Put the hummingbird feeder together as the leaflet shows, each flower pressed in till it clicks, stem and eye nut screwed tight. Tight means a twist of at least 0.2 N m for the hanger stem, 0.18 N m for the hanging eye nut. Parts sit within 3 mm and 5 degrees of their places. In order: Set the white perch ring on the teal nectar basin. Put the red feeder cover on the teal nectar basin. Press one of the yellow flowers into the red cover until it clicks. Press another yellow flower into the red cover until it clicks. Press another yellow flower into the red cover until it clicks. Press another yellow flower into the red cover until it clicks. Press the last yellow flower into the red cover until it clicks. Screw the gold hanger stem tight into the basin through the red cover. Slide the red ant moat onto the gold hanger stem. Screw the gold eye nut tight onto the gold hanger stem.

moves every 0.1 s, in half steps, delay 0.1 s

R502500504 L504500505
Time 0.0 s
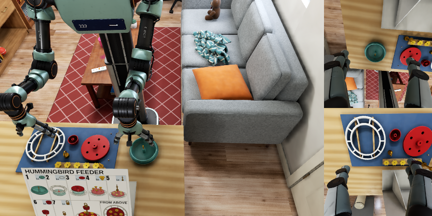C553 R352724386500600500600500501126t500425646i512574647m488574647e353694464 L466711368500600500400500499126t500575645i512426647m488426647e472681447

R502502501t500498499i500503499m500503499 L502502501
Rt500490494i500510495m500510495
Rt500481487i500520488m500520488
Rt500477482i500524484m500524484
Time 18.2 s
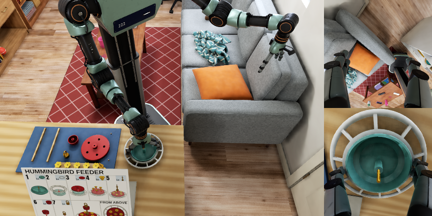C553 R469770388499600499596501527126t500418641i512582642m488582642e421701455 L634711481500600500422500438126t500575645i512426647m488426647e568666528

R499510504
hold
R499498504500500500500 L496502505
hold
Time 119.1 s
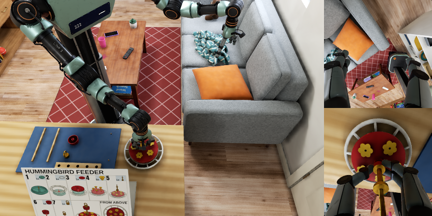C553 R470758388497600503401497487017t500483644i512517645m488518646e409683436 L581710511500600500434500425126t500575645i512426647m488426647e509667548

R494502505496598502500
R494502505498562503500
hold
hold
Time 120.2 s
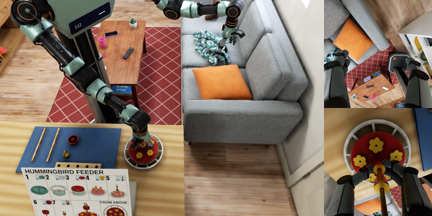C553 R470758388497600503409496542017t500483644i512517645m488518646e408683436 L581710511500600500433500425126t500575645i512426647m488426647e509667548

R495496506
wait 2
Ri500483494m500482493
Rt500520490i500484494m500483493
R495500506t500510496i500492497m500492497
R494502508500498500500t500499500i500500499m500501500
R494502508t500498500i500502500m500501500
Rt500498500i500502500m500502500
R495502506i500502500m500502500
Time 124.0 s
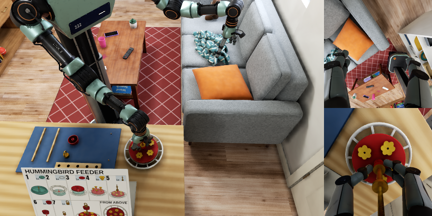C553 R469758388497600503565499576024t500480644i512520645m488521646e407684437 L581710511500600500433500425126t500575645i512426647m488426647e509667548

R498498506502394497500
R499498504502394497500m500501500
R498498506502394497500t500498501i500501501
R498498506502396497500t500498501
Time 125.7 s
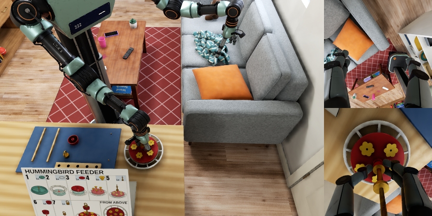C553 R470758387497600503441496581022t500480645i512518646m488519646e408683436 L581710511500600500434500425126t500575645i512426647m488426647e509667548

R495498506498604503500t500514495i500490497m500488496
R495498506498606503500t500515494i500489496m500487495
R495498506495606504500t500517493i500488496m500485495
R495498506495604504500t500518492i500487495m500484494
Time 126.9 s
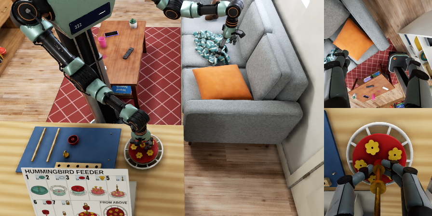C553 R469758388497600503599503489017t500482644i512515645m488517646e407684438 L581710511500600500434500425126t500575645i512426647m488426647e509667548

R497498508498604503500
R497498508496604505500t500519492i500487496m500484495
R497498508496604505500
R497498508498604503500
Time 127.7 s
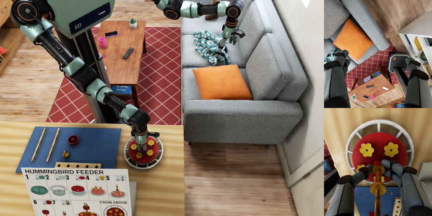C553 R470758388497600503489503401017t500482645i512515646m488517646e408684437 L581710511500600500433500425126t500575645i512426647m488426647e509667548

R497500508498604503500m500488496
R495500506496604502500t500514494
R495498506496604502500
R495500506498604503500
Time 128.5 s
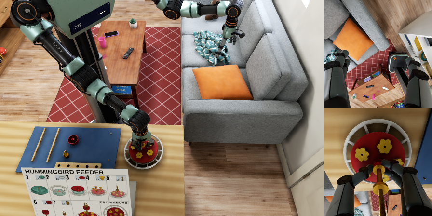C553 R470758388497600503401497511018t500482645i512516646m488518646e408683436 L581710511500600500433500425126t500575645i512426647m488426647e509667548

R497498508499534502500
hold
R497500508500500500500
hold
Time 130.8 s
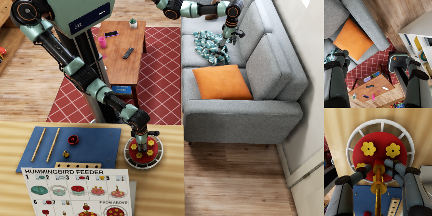C553 R470758389497600503517503402030t500476646i512523647m488523647e408684438 L581710511500600500433500425126t500575645i512426647m488426647e509667548

R494498505502392497500
R494498505504394498500
R496498505504394498500
R496498505502394497500
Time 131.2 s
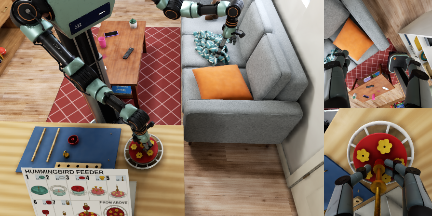C553 R469758388497600503582504443030t500476646i512523647m488523647e407684438 L581710511500600500434500425126t500575645i512426647m488426647e509667548

R496498505502396497500
R495498504502394497500
R496498502502396497500
R496498505502392497500
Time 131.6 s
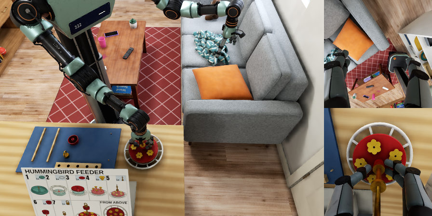C553 R469758388497600503599503517030t500476646i512523647m488523647e407684437 L581710511500600500433500425126t500575645i512426647m488426647e509667548

R498498506502392497500
R498498506504394498500
R499498504504396498500
R498496503502394497500
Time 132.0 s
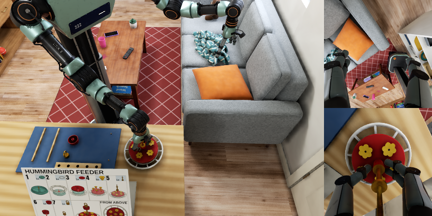C553 R469758388497600503557499582030t500476646i512523647m488523647e407684437 L581710511500600500433500425126t500575645i512426647m488426647e509667548

R496496505502392497500
R497498508502394497500
R500498507502396497500
R500498507502396497500
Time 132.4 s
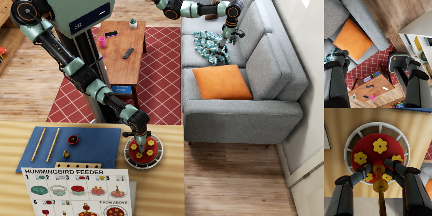C553 R469758387497600503481496598030t500476646i512523647m488523647e408683437 L581710511500600500433500425126t500575645i512426647m488426647e509667548

R498498506502420497500
R495498506501466498500
R495498506
hold
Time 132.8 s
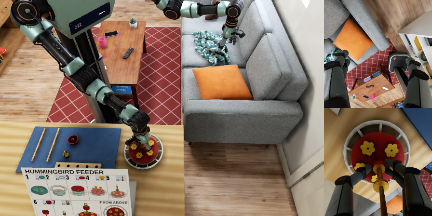C553 R470758387497600503433496575030t500476646i512523647m488523647e408683437 L581710511500600500434500425126t500575645i512426647m488426647e509667548

Rt500502500i500498500m500499500
Rt500506500i500494500m500495500
hold
R495498506500502500500m500495500
R495498506499504502500t500507497i500495498m500496498
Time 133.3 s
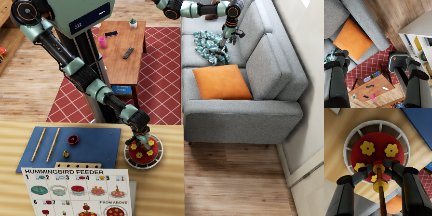C553 R470758387497600503434496575022t500480646i512519647m488520647e408683437 L581710511500600500433500425126t500575645i512426647m488426647e509667548

R495498506499530502500t500513494i500490496m500491496
R495498506496570502500t500514494i500490496m500491496
R495498506496596502500t500512496i500492497m500492498
R495496506496606502500t500513495i500490496m500491497
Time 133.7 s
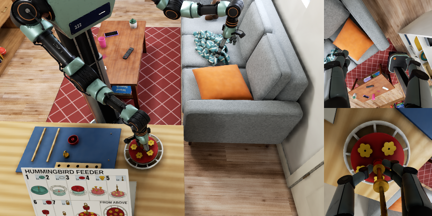C553 R470758387497600503455496589018t500482645i512517646m488518646e408683437 L581710511500600500433500425126t500575645i512426647m488426647e509667548

R494496508496602502500t500514494m500490497
R495498506498602503500t500515494i500489496m500489497
R495498506498604503500
R494496508495606504500
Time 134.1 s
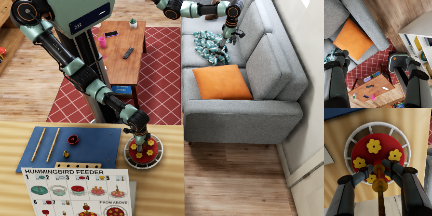C553 R469758388497600503530498595018t500482645i512517646m488517646e407684437 L581710511500600500433500425126t500575645i512426647m488426647e509667548

R494498508495604504500
R497498508498604503500
R497498508498606503500t500513495i500490497m500491497
R497498508495606504500
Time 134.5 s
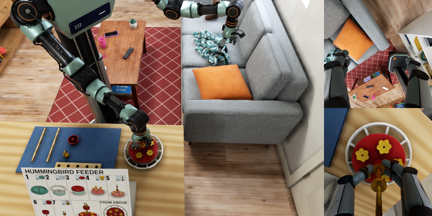C553 R469758388497600503589501546018t500482645i512516646m488517646e407684437 L581710511500600500434500425126t500575645i512426647m488426647e509667548

R497498508495604504500i500491497m500492497
R497498508496604505500t500513495i500492497
R497498508498606503500m500493498
R497498508496604502500
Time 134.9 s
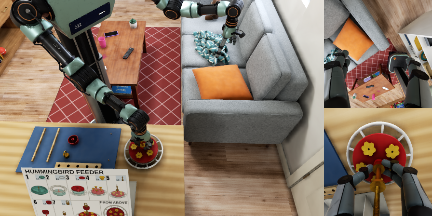C553 R469758388497600503595504469018t500482645i512516646m488517646e407684437 L581710511500600500434500425126t500575645i512426647m488426647e509667548

R497498508496604505500
R499498509496602505500
R499498509498604503500
R497498508496604502500
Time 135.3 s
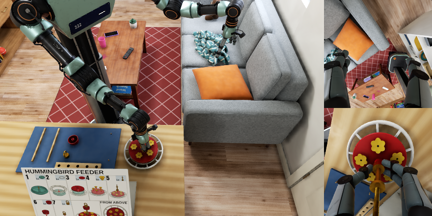C553 R469758388497600503545504411018t500482645i512516646m488517646e408684438 L581710511500600500433500425126t500575645i512426647m488426647e509667548

R498498506496606502500
R498498506498604503500
R498498506498606503500
R498498506498604503500
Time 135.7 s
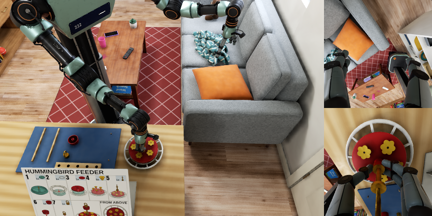C553 R470758388497600503469502405018t500482645i512516646m488518646e408684437 L581710511500600500433500425126t500575645i512426647m488426647e509667548

R498498506498606503500
R498498506496604502500
R498498506495604504500
R496498505496604505500
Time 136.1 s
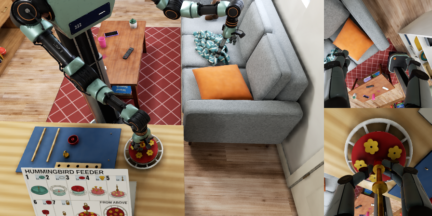C553 R470758388497600503411499455018t500482645i512517646m488518646e408683437 L581710511500600500433500425126t500575645i512426647m488426647e509667548

R496498505498604503500
R496498505496604502500
R495498506496576502500
R495498506497536500500m500491497
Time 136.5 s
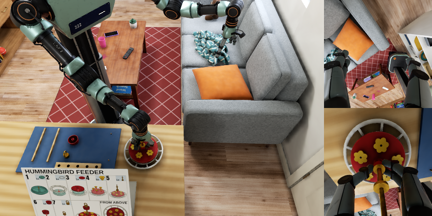C553 R470758388497600503405496530018t500482645i512517646m488518646e408683436 L581710511500600500434500425126t500575645i512426647m488426647e509667548

R495498506500508500500
hold
Rt500511496
Rt500505498i500496499m500496499
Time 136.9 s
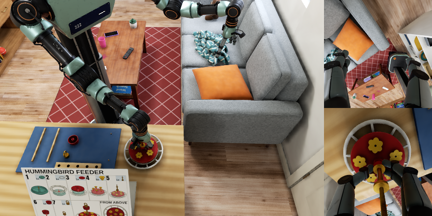C553 R470758388497600503411496545018t500482645i512517646m488518646e408683436 L581710511500600500434500425126t500575645i512426647m488426647e509667548

Rt500499500i500501500m500501500
Rt500498500i500502500m500502500
Rt500498500i500503500m500503500
R497498508500472500500t500497500i500504500m500504500
R497498508501430498500i500503500m500503500
R499498509502402497500t500498500m500501500
R497498508502394497500t500498500
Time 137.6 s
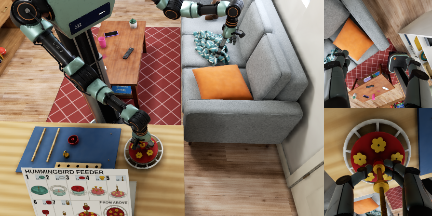C553 R470758388497600503403496523027t500478645i512522646m488522646e408683437 L581710511500600500434500425126t500575645i512426647m488426647e509667548

R496498509502394497500
R496498509502394497500i500501500
R496498509502392497500m500501500
R497496508502392497500
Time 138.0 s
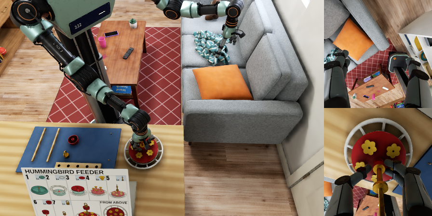C553 R470758388497600503415499448029t500476645i512522646m488522646e408683437 L581710511500600500433500425126t500575645i512426647m488426647e509667548

R495496506504396498500
R495498506504394498500
R495498506502394497500
R495498506502396497500
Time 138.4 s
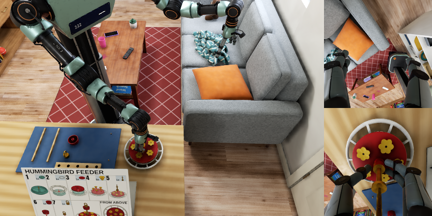C553 R470758388496600503478502402030t500476645i512523646m488523647e408683437 L581710511500600500433500425126t500575645i512426647m488426647e509667548

R495498506502394497500
R494498505504392498500
R494498505504394498500
R494498505504396495500
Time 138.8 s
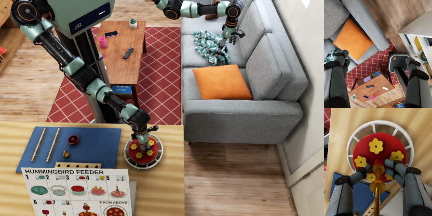C553 R469758388496600503554504416030t500476645i512523646m488523647e408684438 L581710511500600500433500425126t500575645i512426647m488426647e509667548

R494498505504394495500
R496498505502396497500
R496498505502396497500
R496498505502394497500
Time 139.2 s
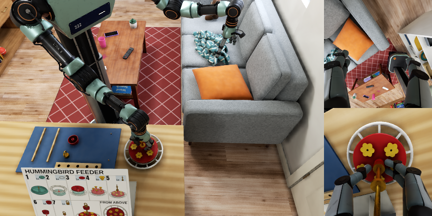C553 R469758388497600503597503478030t500476645i512523646m488523647e407684438 L581710511500600500434500425126t500575645i512426647m488426647e509667548

R496498505502394497500
R498498503502394497500
R498498503501394498500
R496498505501396498500
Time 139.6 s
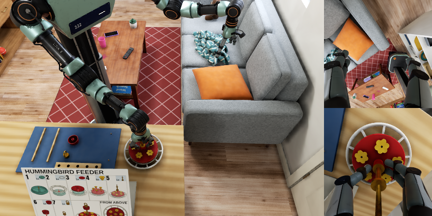C553 R469758388497600503584501554030t500476645i512523646m488523647e407684437 L581710511500600500434500425126t500575645i512426647m488426647e509667548

R498498506504394498500
R498498506504396498500
R499498504502396497500
R498498506502396497500
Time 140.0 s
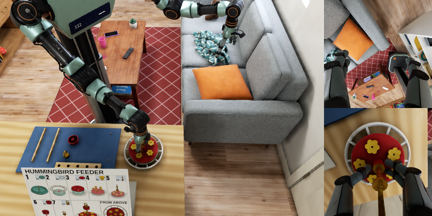C553 R469758388497600503521498598030t500476645i512523646m488523647e408683437 L581710511500600500433500425126t500575645i512426647m488426647e509667548

R498498506502394497500
R498498506502392497500
R497498508502420497500
R497498508501466498500
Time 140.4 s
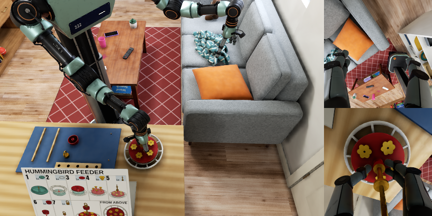C553 R470758387497600503445496584030t500476645i512523646m488523647e408683437 L581710511500600500433500425126t500575645i512426647m488426647e509667548

R497498508500490500500
hold
Rt500501500m500499500
R495498506500502500500t500505500i500495500m500495500
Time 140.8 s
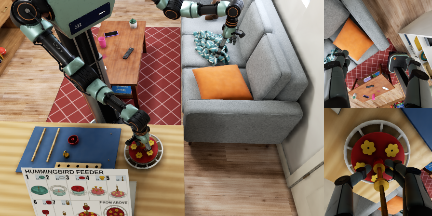C553 R470758388497600503433496574030t500476645i512523646m488523647e408683437 L581710511500600500434500425126t500575645i512426647m488426647e509667548

hold
R495498506500504500500t500505500m500495500
Rt500503499m500498499
R495498506497530500500t500512495i500491497m500491497
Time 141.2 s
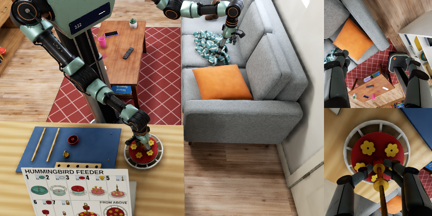C553 R470758388497600503434495575022t500480646i512519647m488519647e408683436 L581710511500600500434500425126t500575645i512426647m488426647e509667548

R495498506496570502500t500521491i500485494m500485494
R495498506498596503500t500521491i500484494m500484494
R494498505498602503500
R494498508495606504500t500519492i500486495
